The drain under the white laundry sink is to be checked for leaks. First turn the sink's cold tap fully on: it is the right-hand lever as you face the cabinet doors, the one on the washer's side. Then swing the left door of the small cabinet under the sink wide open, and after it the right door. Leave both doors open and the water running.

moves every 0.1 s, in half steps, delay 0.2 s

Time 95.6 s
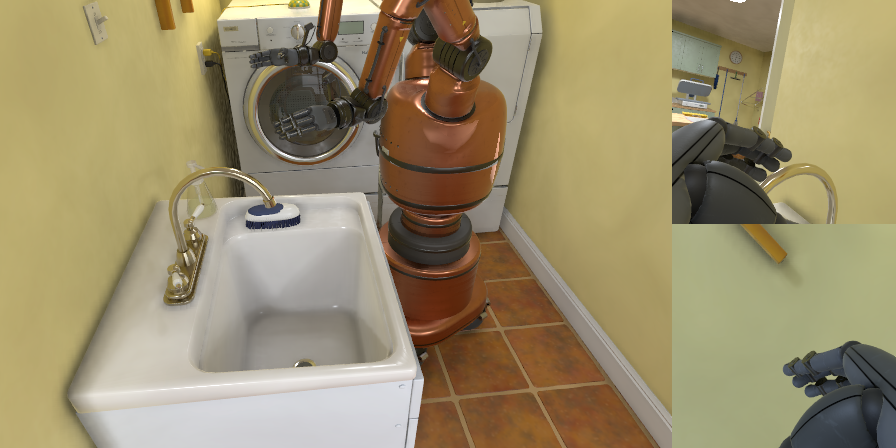C535 R446584591457493410410511542080t513490603i518589604m503590605r489590602e512518641 L469592466406533491507545589051t513488606i518426606m503423605r490421602e542520489

L461544504470516484500
L459544503470514484500i500500499m500501500r500503500
L458542501470514484500t500501500i500499500r500501500
L456542498470514484500i500504500m500503500r500503500
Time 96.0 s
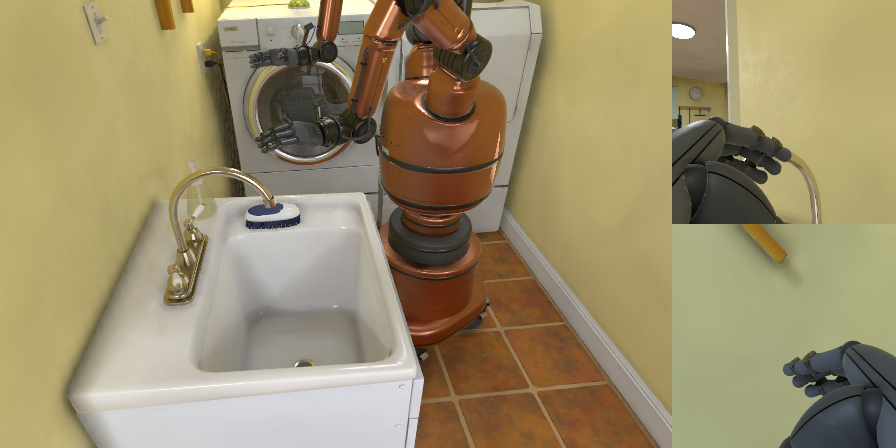C535 R446584591457493410410511542080t513490603i518589604m503590605r489590602e512518641 L460602467410543493524563574059t512495605i518423605m503424605r490423602e533529488

L456540494470514484500t501495500i500502500m500502500r500504500
L455540489470514484500t501484499i500509500m500504500
L454538487470514484500t500497500i500502500m500502500r500504500
L456534486471514484500t501487498i500509499m500507499r500502500
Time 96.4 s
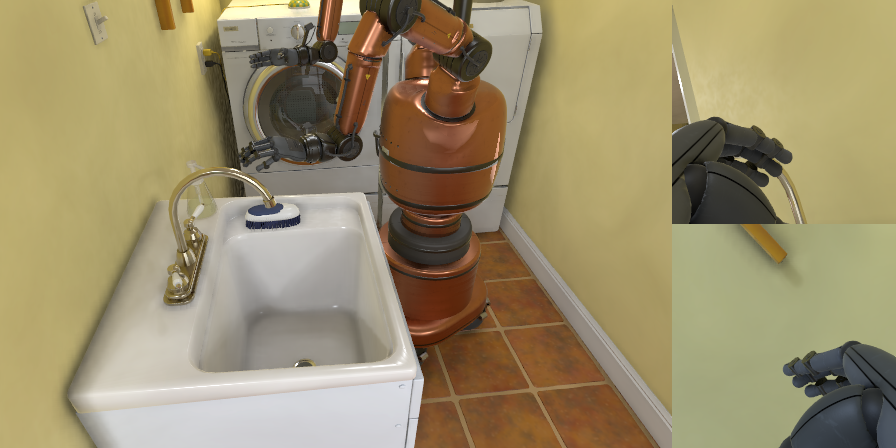C535 R446584591457493410410511542080t513490603i518589604m503590605r489590602e512518641 L449613465416553491541575552045t513486605i518429606m504428605r490428602e526538489

L459530484473512485500t500506500i500501500m500502500
L472520489482508490500
hold
R502498501
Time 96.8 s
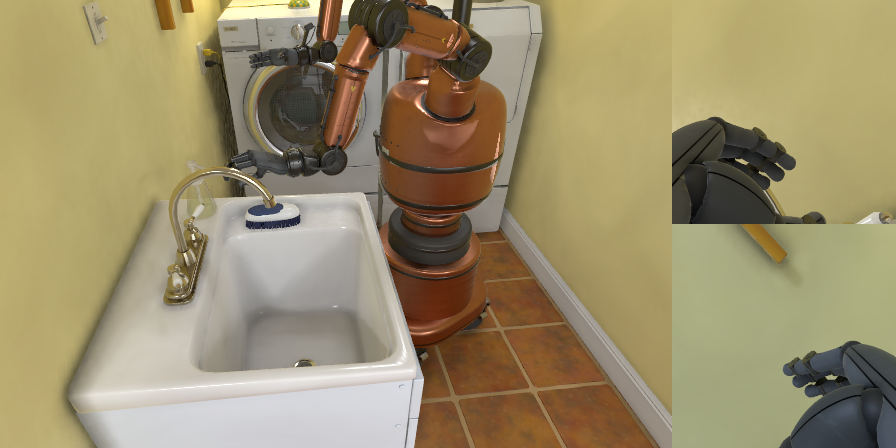C535 R446584591457493410410511542080t513490603i518589604m503590605r489590602e512518641 L442619462420559488552578536043t513487604i518432605m504431605r490429602e521544491

Li500499500
hold
hold
L484508499498504499500
L468518500496508499500
